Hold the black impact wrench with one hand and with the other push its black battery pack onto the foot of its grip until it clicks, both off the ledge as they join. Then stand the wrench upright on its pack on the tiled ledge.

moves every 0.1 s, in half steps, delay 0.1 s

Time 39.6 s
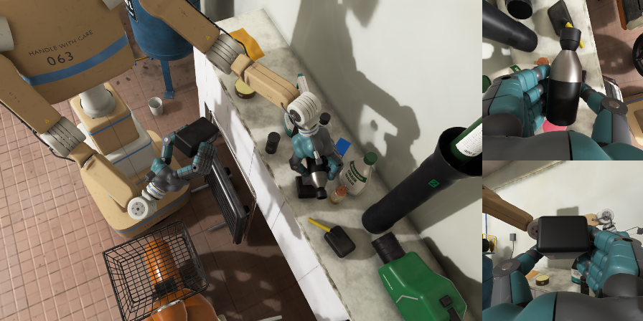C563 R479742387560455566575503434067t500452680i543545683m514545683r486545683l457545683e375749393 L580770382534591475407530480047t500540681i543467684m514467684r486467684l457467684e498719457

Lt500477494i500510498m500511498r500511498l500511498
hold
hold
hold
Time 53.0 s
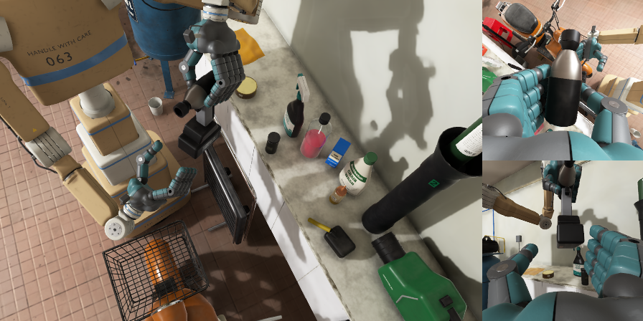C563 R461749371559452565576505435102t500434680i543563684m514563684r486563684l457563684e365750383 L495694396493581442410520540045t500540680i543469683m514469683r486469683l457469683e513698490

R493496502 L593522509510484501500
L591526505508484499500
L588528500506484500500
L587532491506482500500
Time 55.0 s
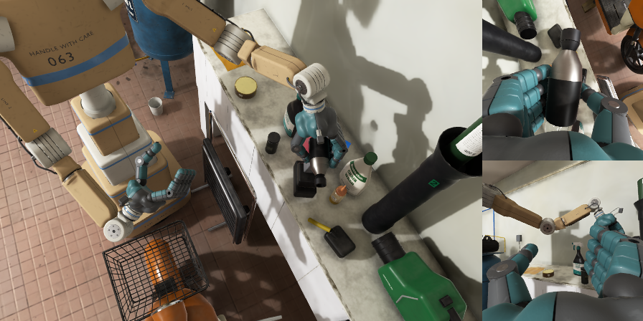C563 R460750371559452565576505435102t500434680i543563684m514563684r486563684l457563684e364751384 L577747382529590467404528491045t500540680i543469683m514469683r486469683l457469683e503713463

hold
hold
hold
L495496503
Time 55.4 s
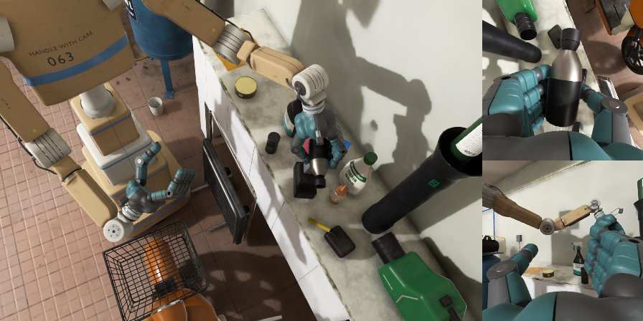C563 R460750371559452565576505435102t500434680i543563684m514563684r486563684l457563684e364751384 L577748382529589466404528491045t500540680i543469683m514469683r486469683l457469683e503714463

L495510503
L493518505
L493512505
L493504505
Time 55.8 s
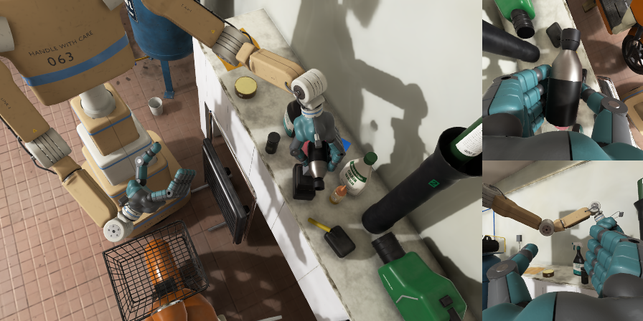C563 R460750371559452565576505435102t500434680i543563684m514563684r486563684l457563684e364751384 L577753382529589466404528491045t500540680i543469683m514469683r486469683l457469683e502716463

L493500505
L495494503
hold
hold
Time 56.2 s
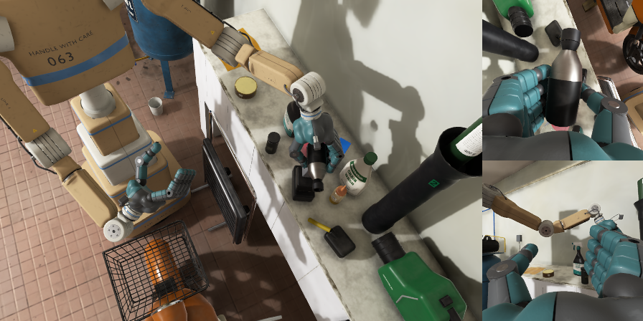C563 R460750371559452565576505435102t500434680i543563684m514563684r486563684l457563684e364751384 L577756382529589466404528491045t500540680i543469683m514469683r486469683l457469683e501717464

L493488502
L495492503
L493492505500498500500
hold
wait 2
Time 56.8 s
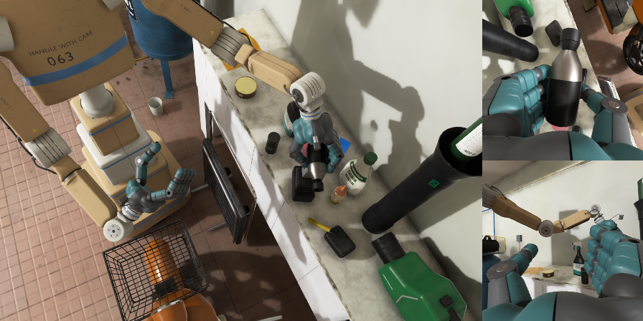C563 R460750371559452565576505435102t500434680i543563684m514563684r486563684l457563684e365751383 L577756382530589466404528491045t500540680i543469683m514469683r486469683l457469683e501717463

L496500502t500488497i500505499m500505499r500505499l500505499
L495498503t500501500i500501500m500501500r500501500l500501500
L495498503500500500500i500499500m500499500r500499500l500499500
Lt500501500i500498500m500498500r500498500l500498500
Lt500501500i500498500m500498500r500498500l500498500
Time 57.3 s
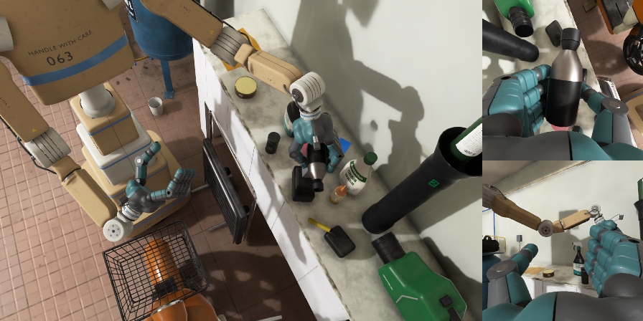C563 R460750371559452565576505435102t500434680i543563684m514563684r486563684l457563684e365750383 L577756382530589466405528491048t500542680i543468684m514468684r486468684l457468684e501717463

Lt500502500i500497500m500497500r500497500l500497500
Lt500509500i500490500m500488500r500490500l500490500
L495496503t500516500i500485500m500481499r500485500l500485500
L492488506t500518500i500481500m500480500r500481500l500481500
L489478509t500519500i500481500m500481500r500481500l500481500
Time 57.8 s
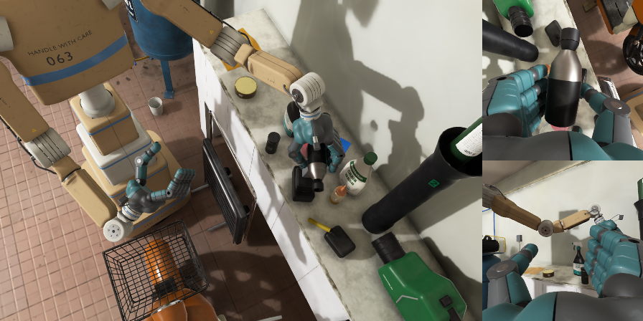C563 R460750371559452565576505435102t500434680i543563684m514563684r486563684l457563684e365750383 L577756382529589466404528491064t500548680i543458684m514458684r486458684l457458684e501717463

L484464515t500519500i500482500m500482500r500482500l500482500
L480452520t500516500i500485500m500485500r500485500l500485500
L478438526t500509500
L475428529
